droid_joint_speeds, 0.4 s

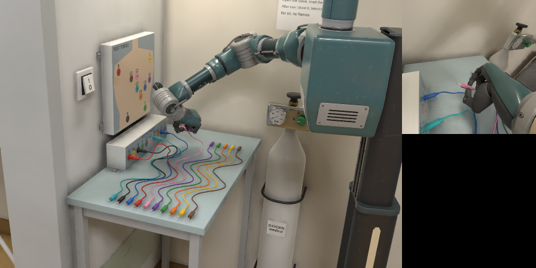R joints 72 56 -104 85 -123 106 7, 458 -465 70, 16 -43 -89, -80 -58 13, 1, tips 18 34 106, 19 56 108, 6 45 63, -10 42 56, -22 41 51. Torso joints 751. Base. Camera 222 1074 656, 11 -93 -36, -99 -13 4

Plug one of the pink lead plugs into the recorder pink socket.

[0.03, -0.06, -0.18, 0.26, -0.41, -0.06, -0.23, 1.00, 0.000, 0.000, 0.000, 0.000, 0.000, 0.000, 0.000, 0.000, 0.000, 0.000, 0.000, 0.000, 0.000, 0.000, 0.000, 0.000, 0.000, 0.000, 0.000]
